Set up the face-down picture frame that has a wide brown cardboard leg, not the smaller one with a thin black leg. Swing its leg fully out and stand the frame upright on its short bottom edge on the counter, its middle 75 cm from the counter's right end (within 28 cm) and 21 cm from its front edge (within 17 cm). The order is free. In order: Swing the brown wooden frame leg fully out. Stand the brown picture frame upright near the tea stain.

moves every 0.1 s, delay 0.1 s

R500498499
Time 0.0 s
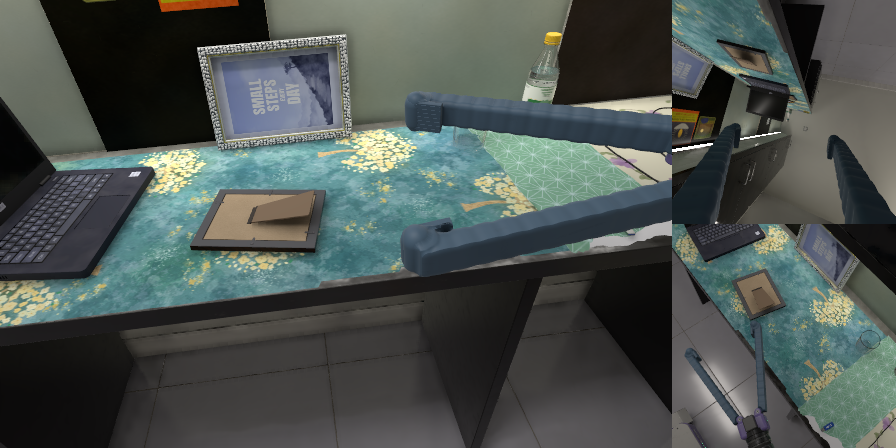C539 R516558344401506514487514402190e609445303

R497502505500500498500
R493506513499499494500
R486512523497499489500
R480518533496499485490
R477521538496499483500
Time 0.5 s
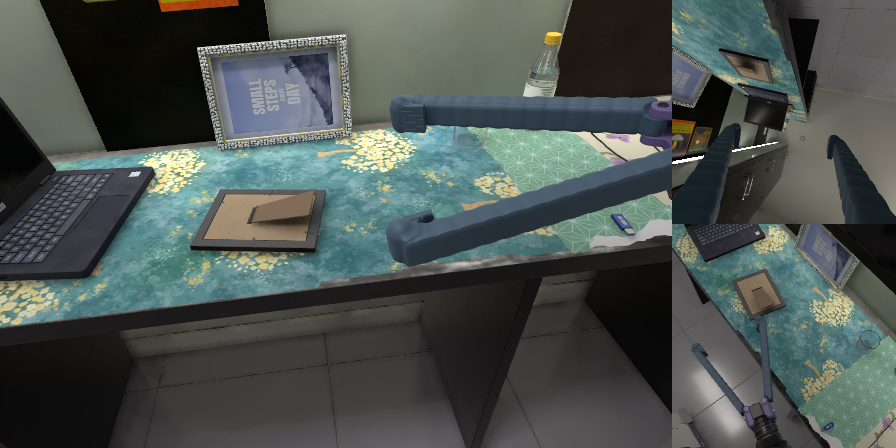C539 R511564354403520511491511401180e600440304

R477522541496500482478
R477521540497501481500
R477521539497502481471
R476522539497502481500
R476523539498502481469
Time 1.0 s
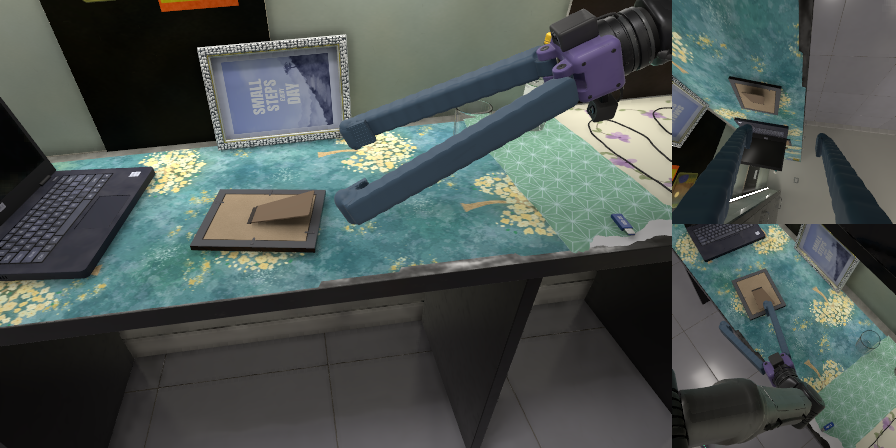C539 R499577375414551505497504400135e578434307

R476523537499503480500
R476523535499503480489
R476523534500503481500
R475525533500503481500
R476526528500504481500
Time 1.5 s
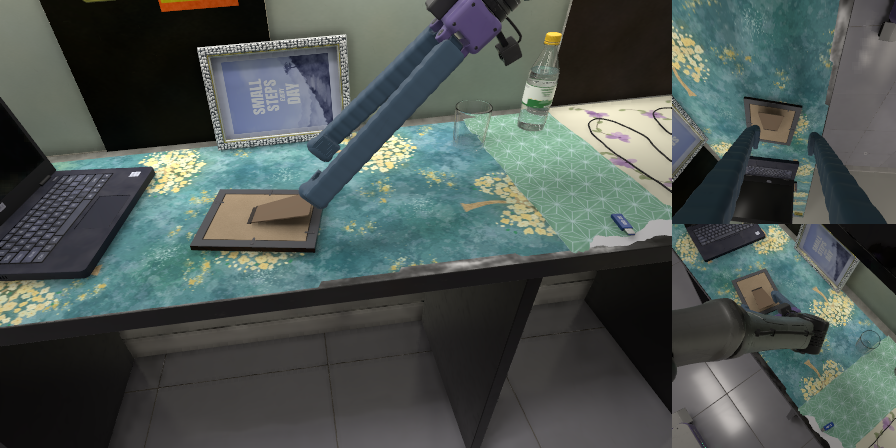C539 R488589393433575502497499400108e560436310

R478527523501504481500
R483524516502503484500
R488519508502503488500
R494511502502502493500
hold
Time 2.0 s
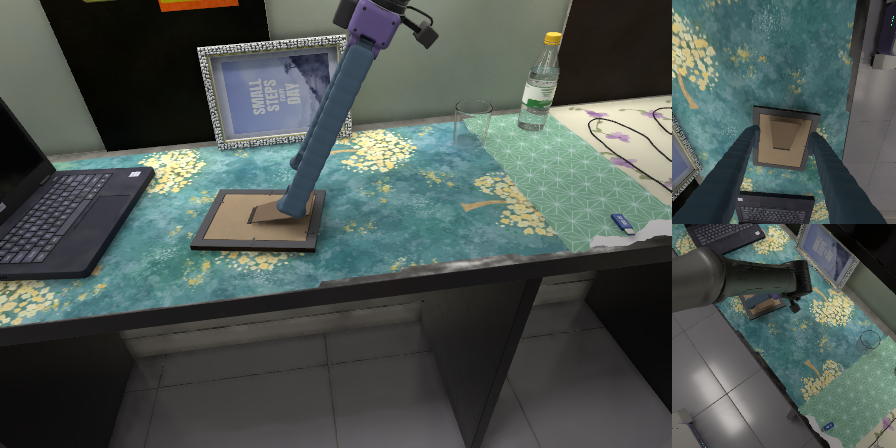C539 R479603402456590502493499400108e539443312

R500499498501501499500
hold
hold
hold
hold
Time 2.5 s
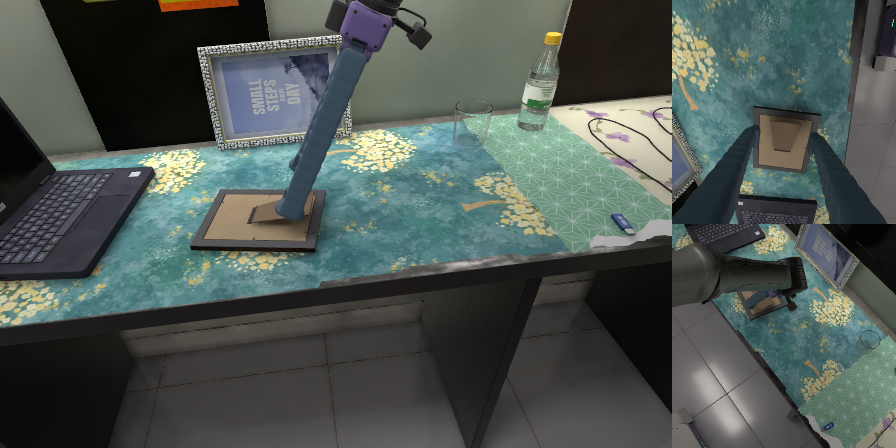C539 R479603402458591504492500400108e537442312

hold
R500497498
hold
hold
R501498499
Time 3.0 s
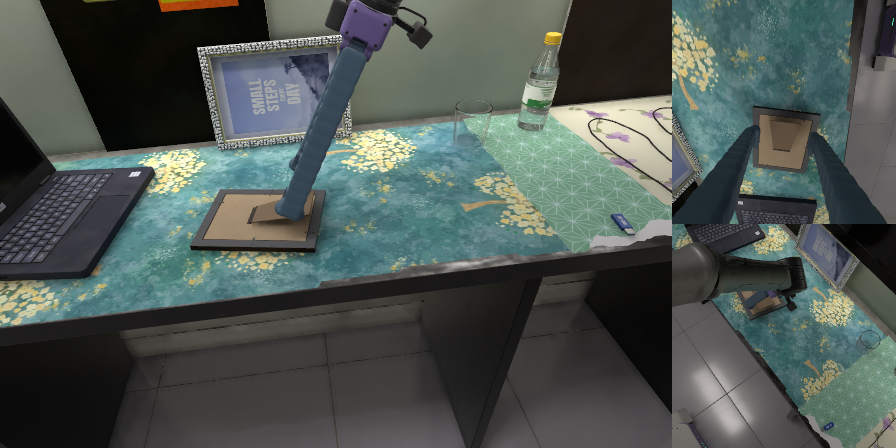C539 R479603402458591504492500400108e537441311

hold
R500499499
R499506498500499500500
R497515497
R495520498
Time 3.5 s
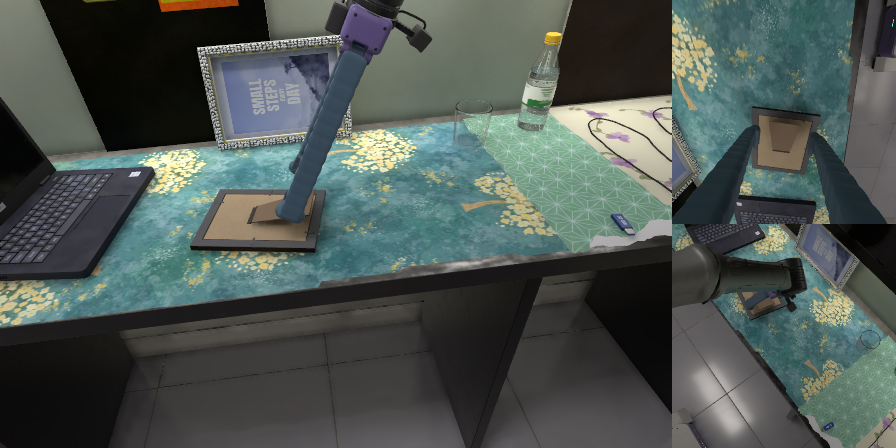C539 R478605402458591503493500400108e537442312

R493518499500500500484
R494514499
R495510500
R497504500
R499500499
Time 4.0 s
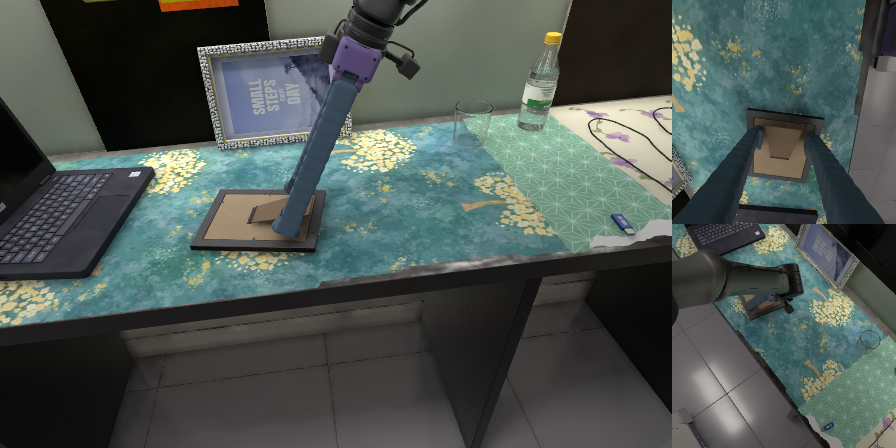C539 R475614402458591502493500400092e534449315

hold
R501498499500500500460
R500498499500500500460
R500498499500500500460
R500498499500500500460
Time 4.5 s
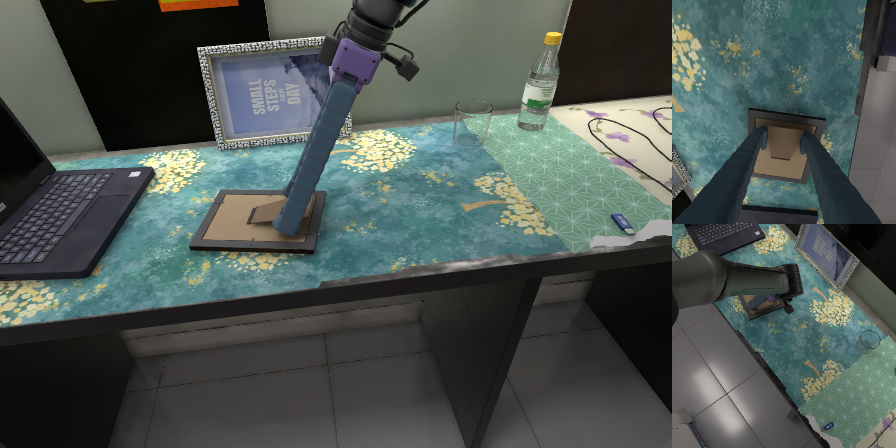C539 R475614402458591503493500400072e534449315

R500498499500500500490
R500498499500500500490
R500498499500500500490
hold
hold
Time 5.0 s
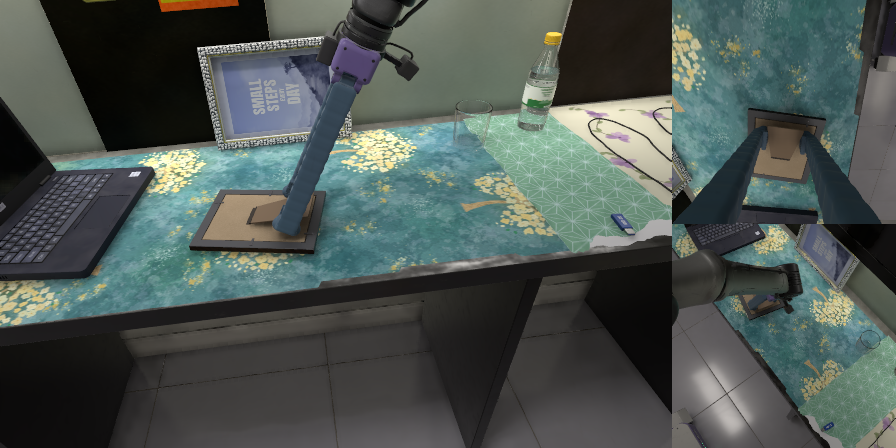C539 R475614402458591503493500400071e534449315

hold
hold
R502497497500497498500
R504495494500493496500
R506493490501489493500
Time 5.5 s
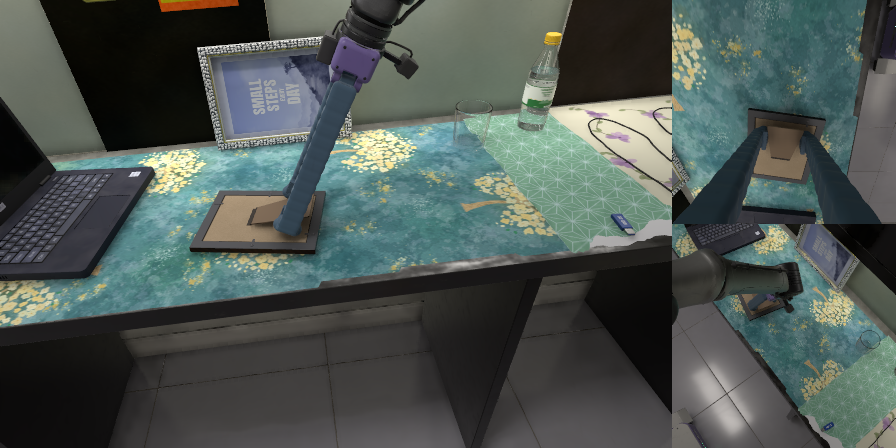C539 R476614401459591501496500400071e534449315

R507493487501486491500
R508492486502484490500
R508492487502484490500
R507492486503484490500
R506491486504484490500
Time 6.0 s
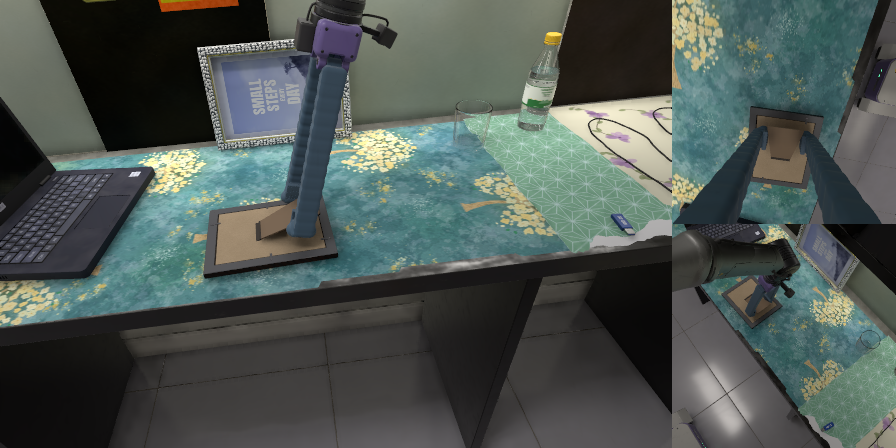C539 R480610394477597494526500403071e526447312

R505491485504484490500
R505492484504485490500
R504493483505485491500
R504492483506484491500
R504492482506484491500
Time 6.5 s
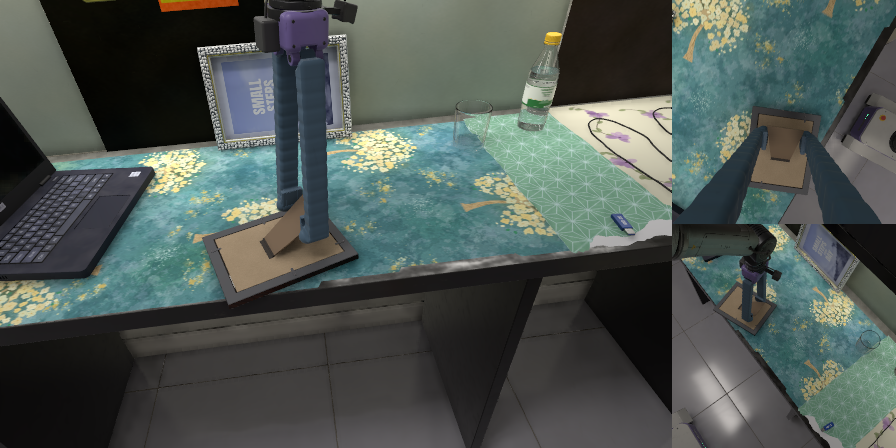C539 R482608387494600497550500414071e518440306

R504493482506484492500
R504494481506484492500
R504494480506485493500
R503494483505489494500
R502495488503492496500
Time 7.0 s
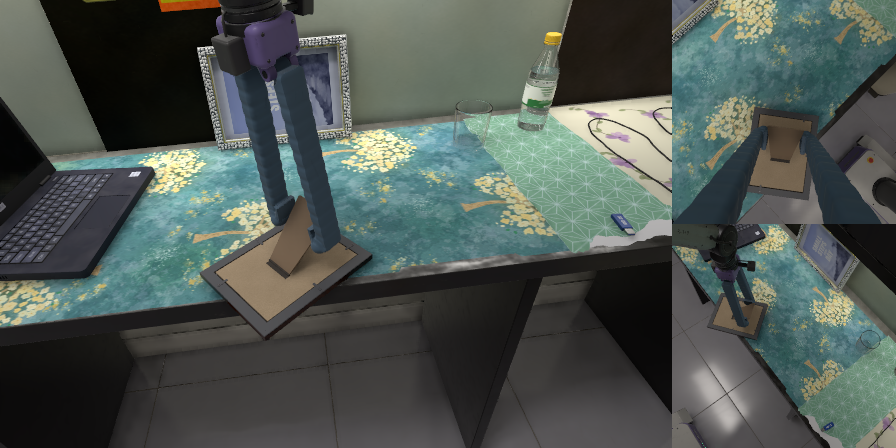C539 R484605376508599510574501433071e509425292

R501497494501496498500
hold
hold
hold
R501498499500500500540
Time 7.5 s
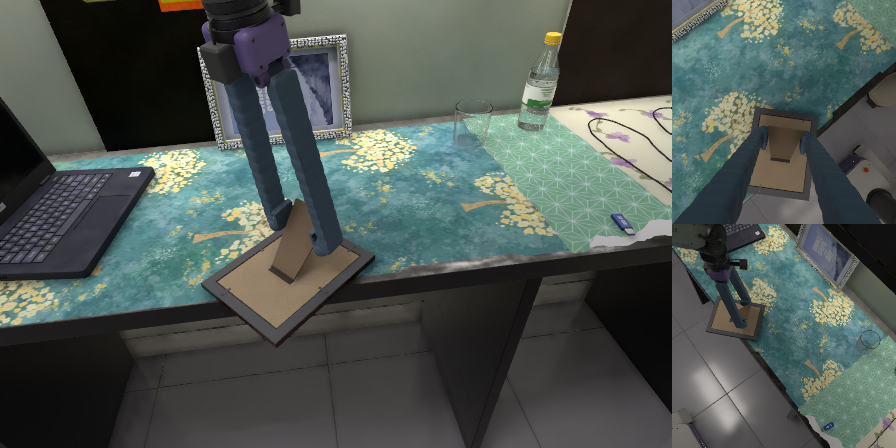C539 R484604375510599511577500436071e508424291

hold
hold
hold
R499493499
R498485498501499499500
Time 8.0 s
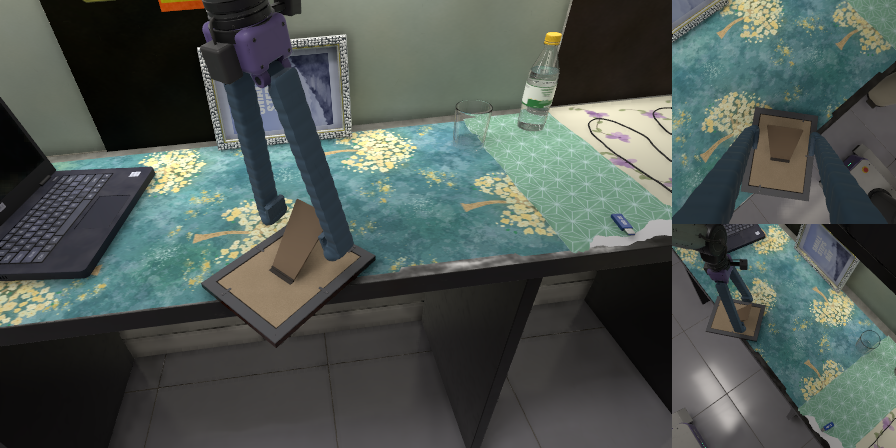C539 R484604375510599511577499436111e508424291

R497480495501496495500
R496479491501492489500
R494483488500490485500
R493486486501490484500
R491490483501490484500
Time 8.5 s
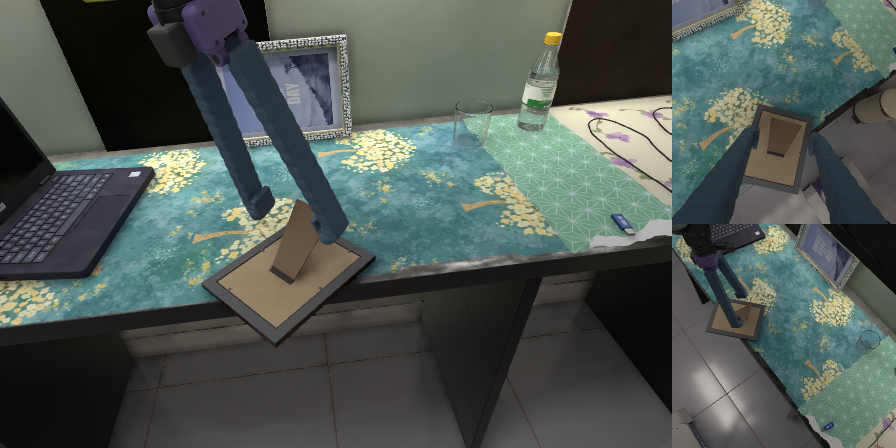C539 R482595371524596514583487446111e501422286

R489492481501490484500
R487495480501491483496
R487498479501491483500
R486500478500490484487
R484501478501490484500
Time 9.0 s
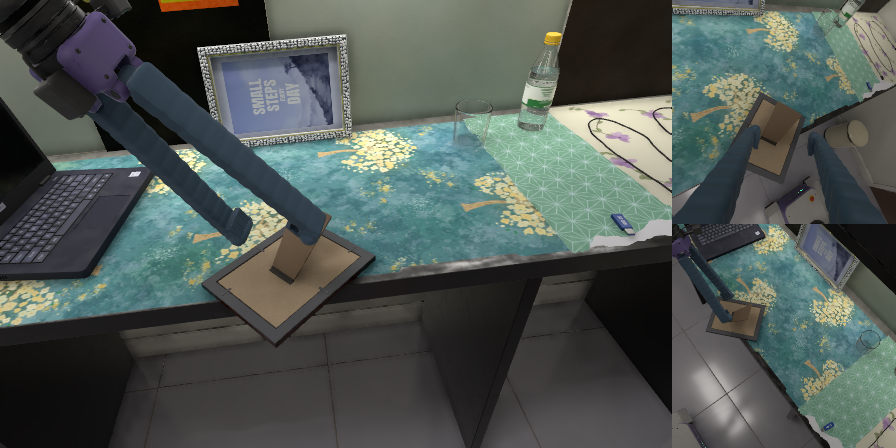C539 R475593362547586521585463461102e481429278

R485503477501490484491
R485505477501490484500
R486506478501490484492
R486508479501490485500
R487509479501490485491
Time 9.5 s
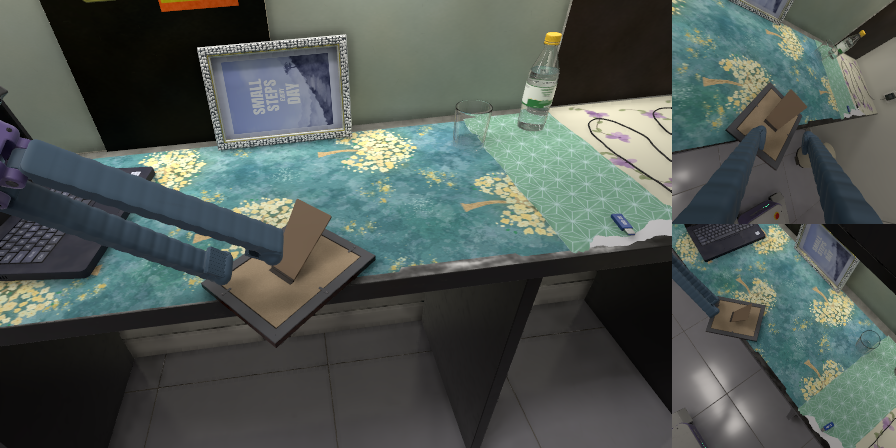C539 R466596349566568533575438478081e456446267

R489509481501490485500
R489510483501490484492
R490512484501490484500
R493513486501490484492
R495512487502490485500
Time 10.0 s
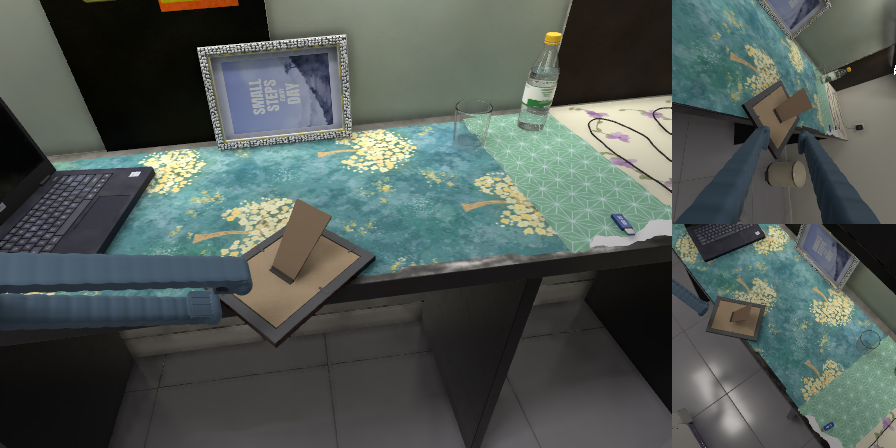C539 R460603341575547547557419491056e440466257

R496513489502490485500
R497513491502490484500
R498514493501490484500
R499514495502490484500
R501514496502490485500
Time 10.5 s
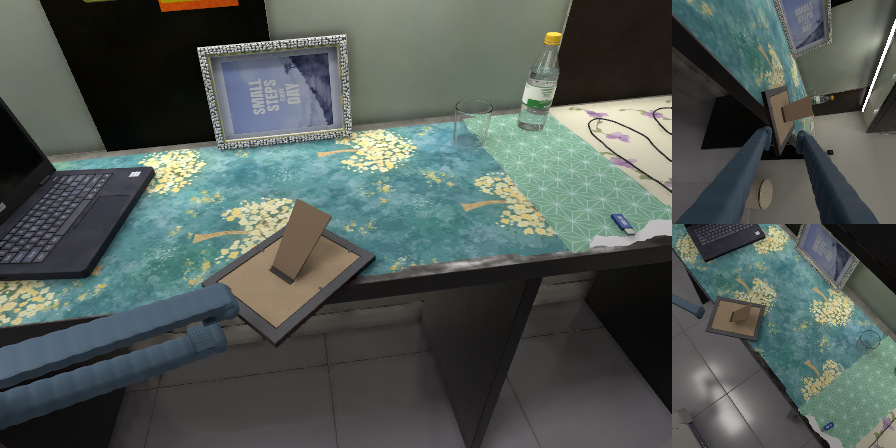C539 R459610337575524561533405498056e429490249

R501515497502490485500
R502514498502490485500
R504515499501489484500
R503513499501490486500
R503509499501493490500
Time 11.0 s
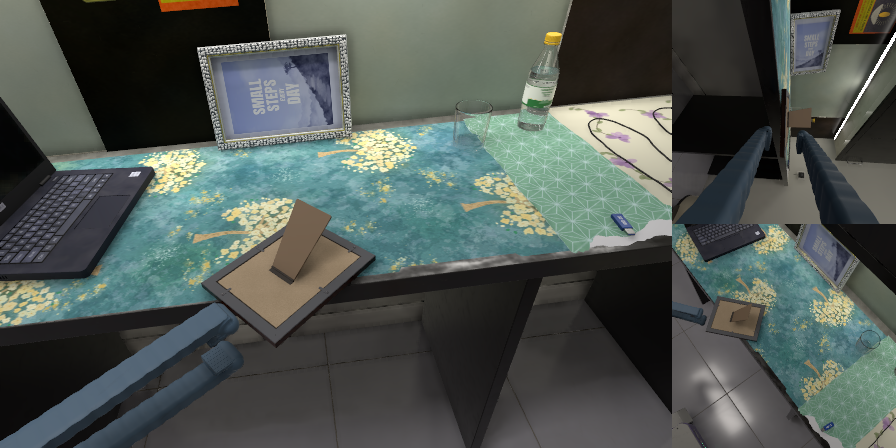C539 R460619336567503574505400500056e425512243

R502505500500496494500
hold
hold
hold
hold
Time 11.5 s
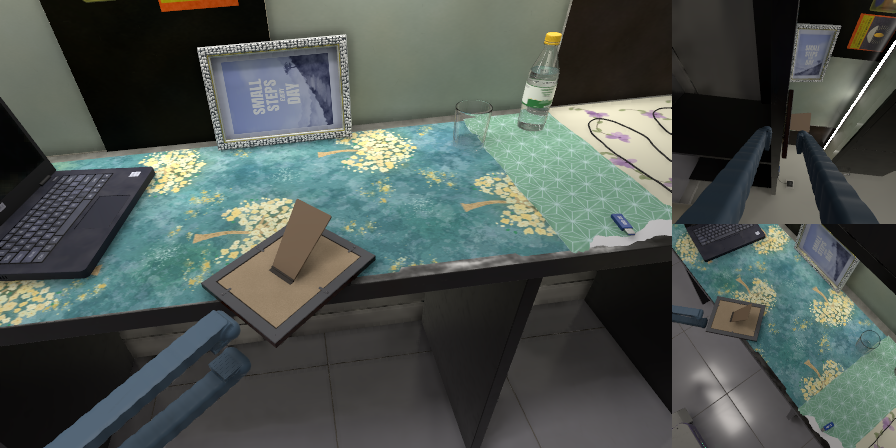C539 R460620336564500577500400500056e425516242

hold
hold
R501498501
hold
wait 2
R502496507
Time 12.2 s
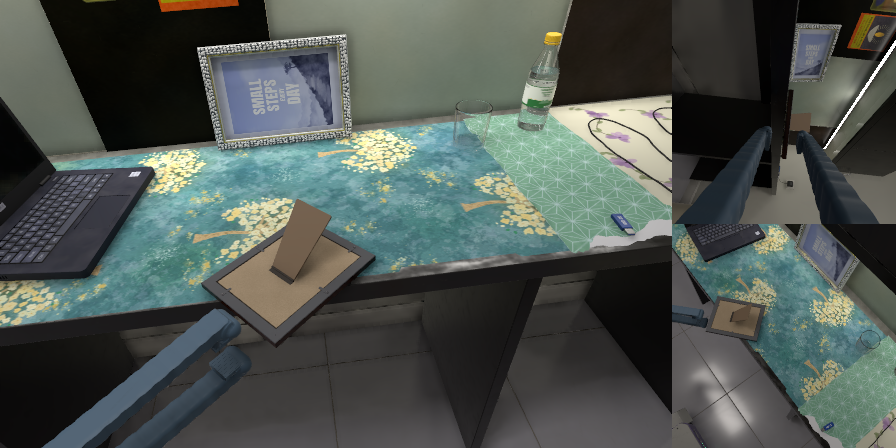C539 R460620337564500577500400500056e425516242

R504493515500501500500
R509494519
R513497518500501500486
R513499515
R510499511
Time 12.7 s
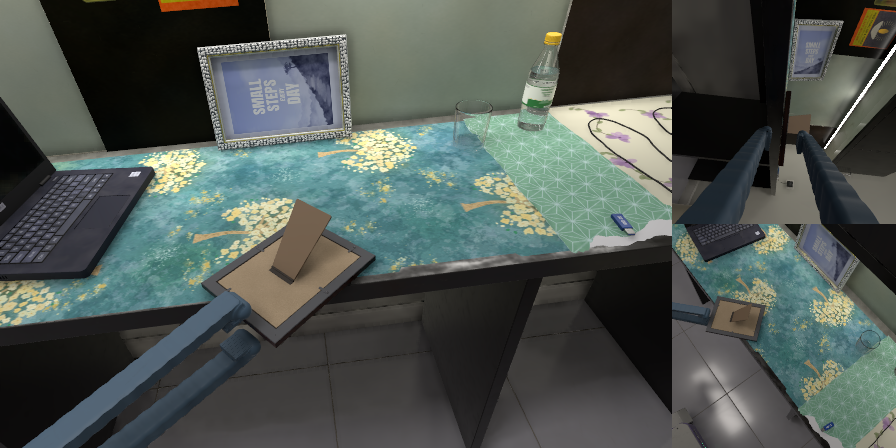C539 R464619344566500575500400500056e427515249

R505499505
R502498501
hold
R500499500500500500460
R500499499501500500460
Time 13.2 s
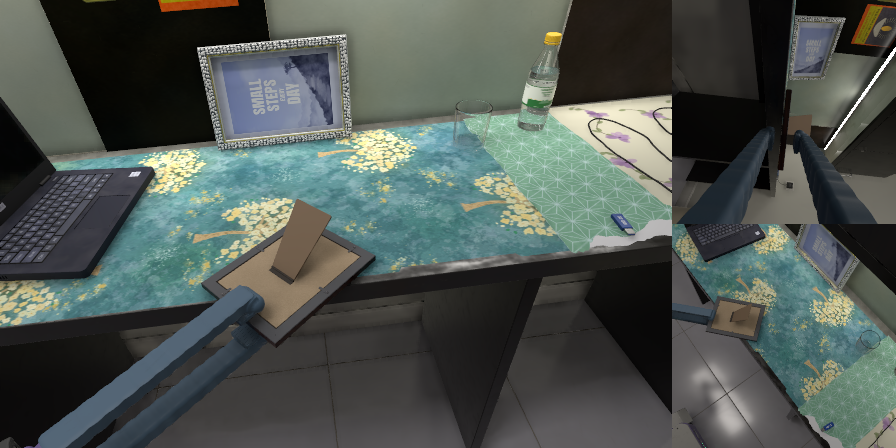C539 R467619347565500576500400500037e429515252

R500498499501500500474
hold
hold
R500498500500500500500
hold
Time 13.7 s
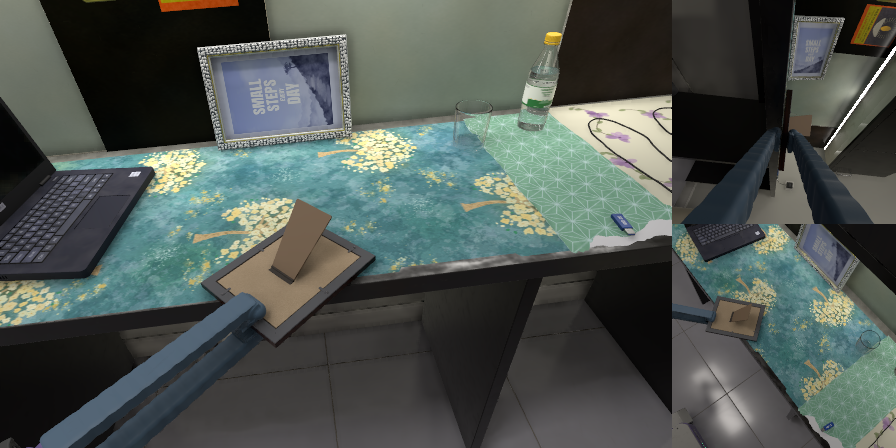C539 R467619347565500576500400500013e429515251

hold
R501498499
R501497499
R500492499
R501484500500500501500
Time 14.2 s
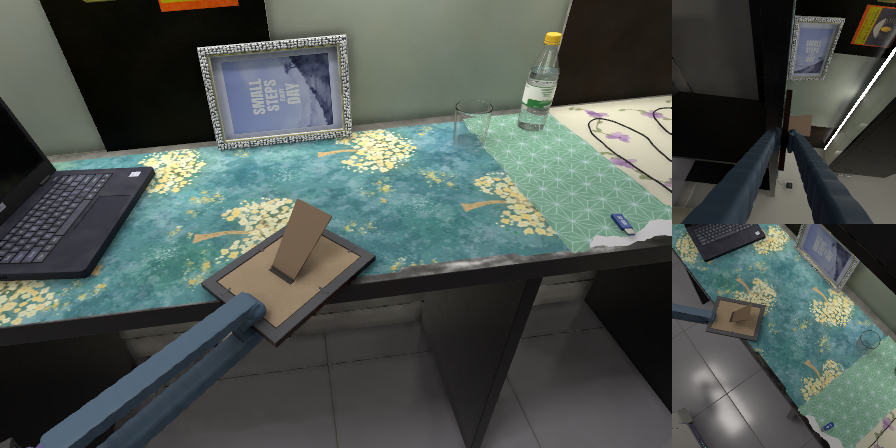C539 R467619347565500576500400500013e429513251

R504475503497503504500
R507468506494506507500
R510465509492508509500
R513465512492508510500
R516466516492508511500
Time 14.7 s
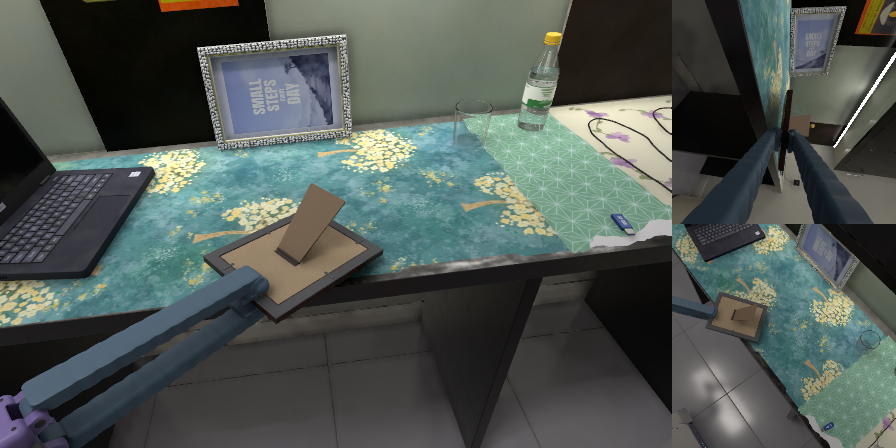C539 R469607350568513572510401509013e432490255

R519467519492508512500
R523469521491508512500
R527470523491508512500
R529470525491508513500
R532472525491508513500
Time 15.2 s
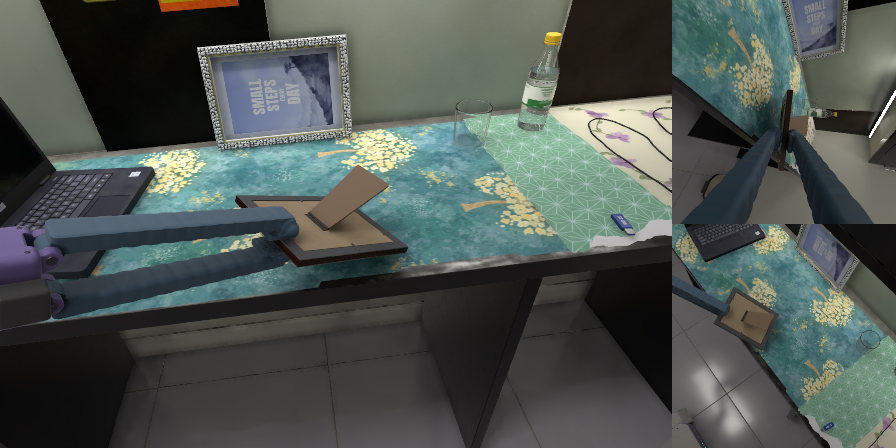C539 R481591360571541557534409522013e451454266

R534473525491507512500
R536475525492507512500
R537476525492507513500
R540477525493506513500
R541476524493506513500
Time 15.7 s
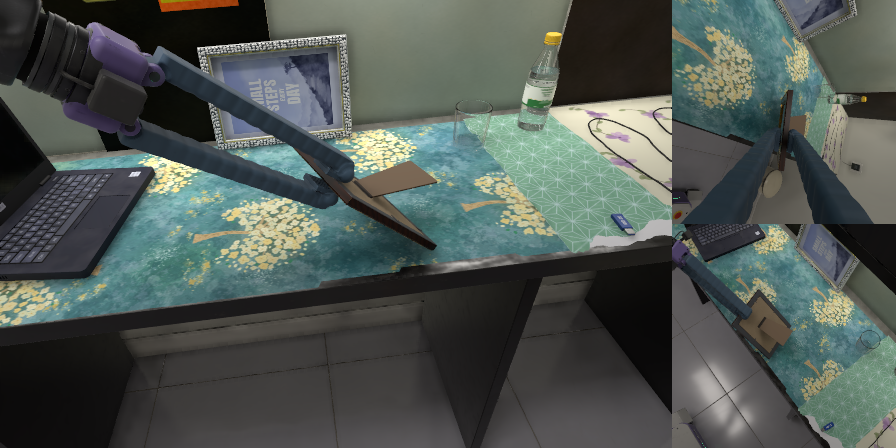C539 R499578373564567537560426530013e481427276

R542477523494505512500
R543478523495505512500
R544480523495505512500
R544481523496505512500
R546483522496505512500
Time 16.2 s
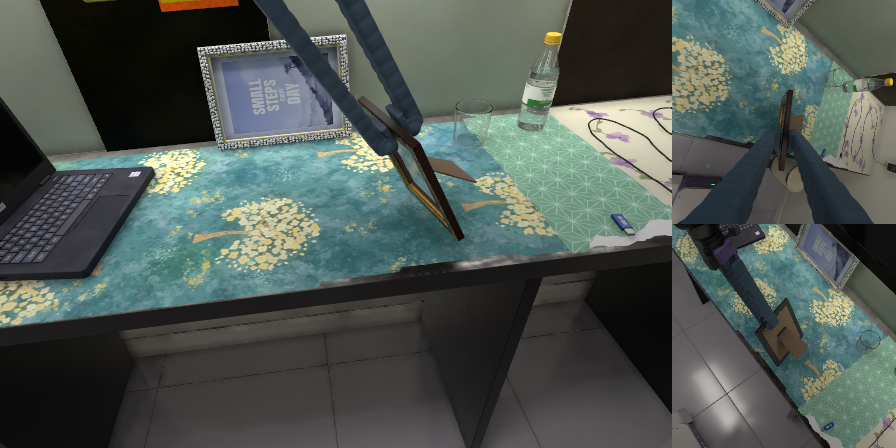C539 R524567387543588519582453531013e518412284

R547485520497504513500
R548485520497504513500
R549487519497504513500
R548491519497505514500
R548494518498505514500
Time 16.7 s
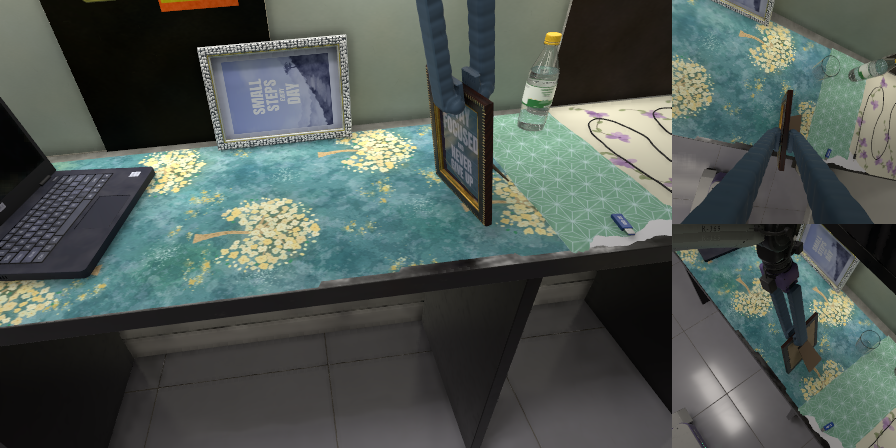C539 R547561396521597509593477528013e540411289

R547495516498504515500
R544498515498504515500
R540501514497504516500
R536504513497504516500
R532506512498503516500
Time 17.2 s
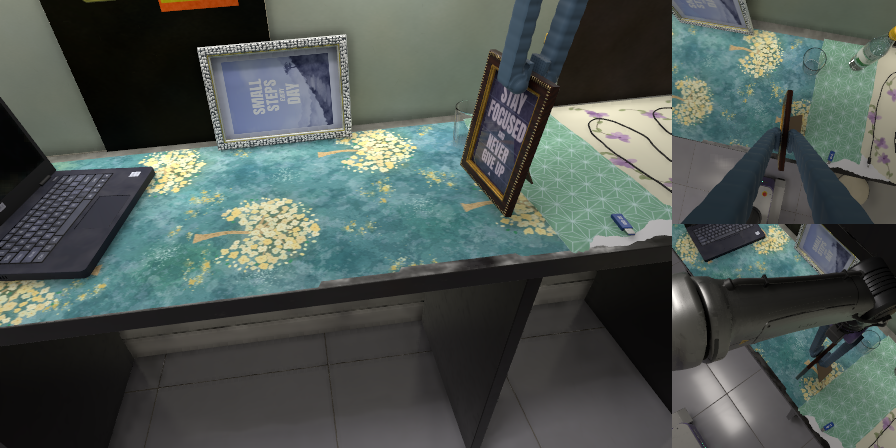C539 R573561405487599501597513519013e575427302

R528508510498503516500
R522511508498503515500
R517515506497502515500
R510514503497502512500
R506513502497502509500
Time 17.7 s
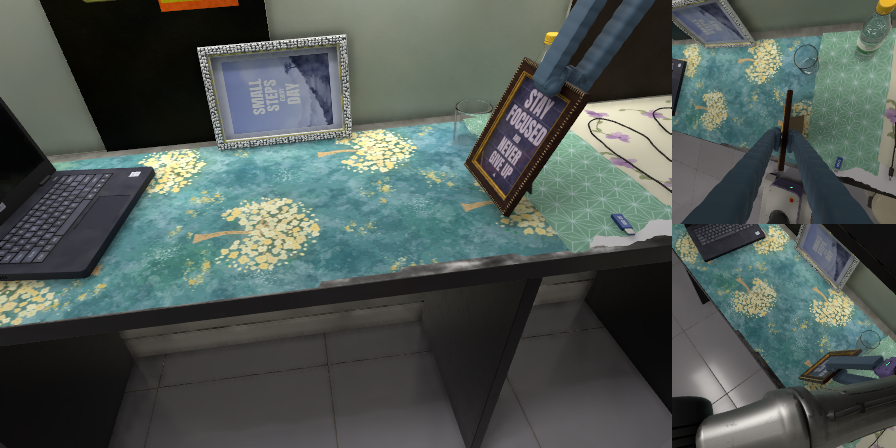C539 R585567410461592497591539514013e595448311

R502508500498501506500
hold
hold
hold
hold
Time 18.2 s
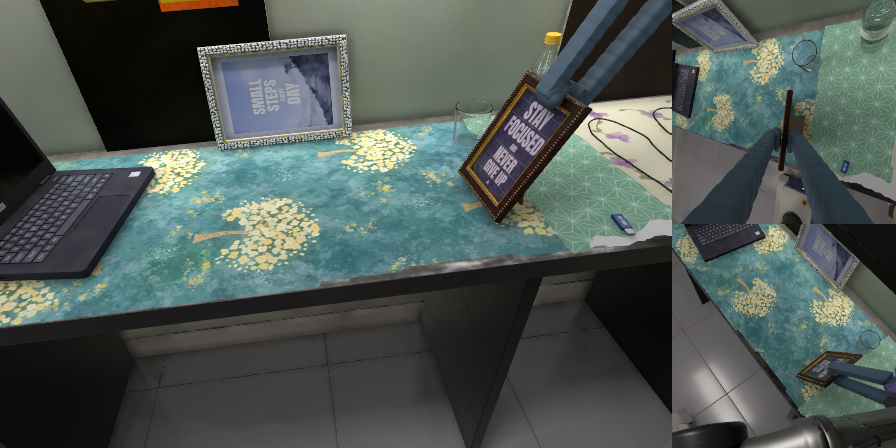C539 R586571410452587494587548511013e601462314

R500498499500500501500
R500498499
R501500499500500501500
R501501498
R500502499
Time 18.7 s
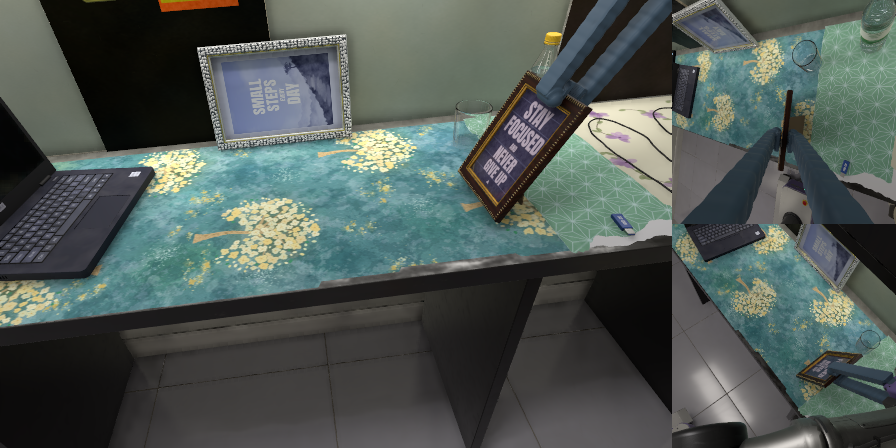C539 R586572410452587494587549511013e601463315

R500501499
R500502499
R500502499500500501500
R500502499
R500497499
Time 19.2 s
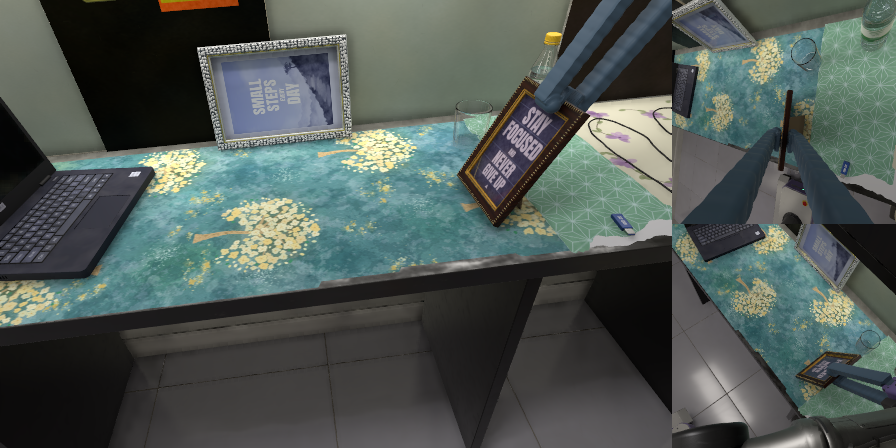C539 R586574410451587494586549511013e602464315

R500496499
hold
hold
hold
hold
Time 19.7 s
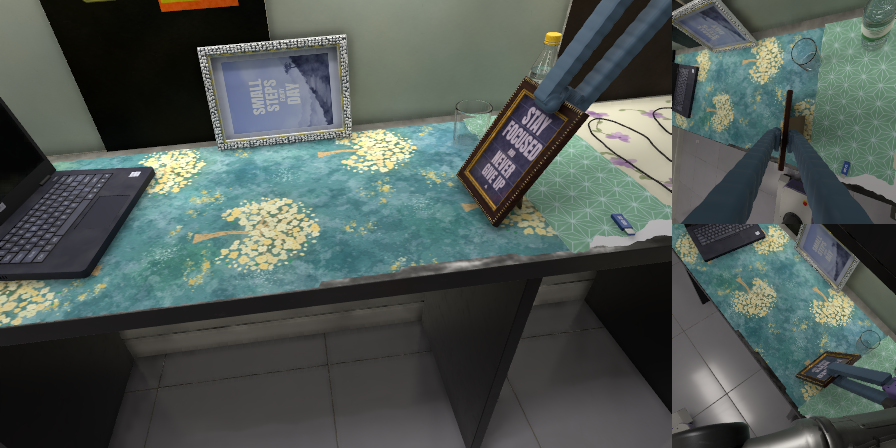C539 R586574410451587494586549511013e602464315

R494498497500500500500
R487499496500500499500
R483499496
R483500496500500499500
R484500497500500499500
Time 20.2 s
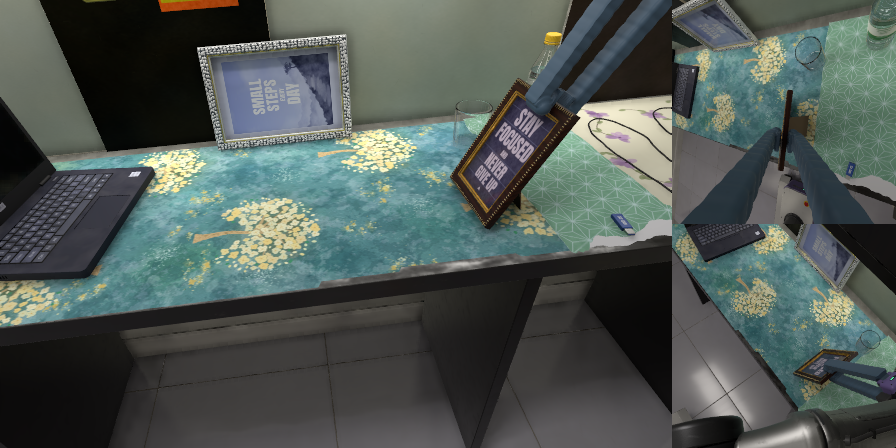C539 R581574410452587494587548511013e599459314

R485500497
R490500497
hold
R499499498
hold
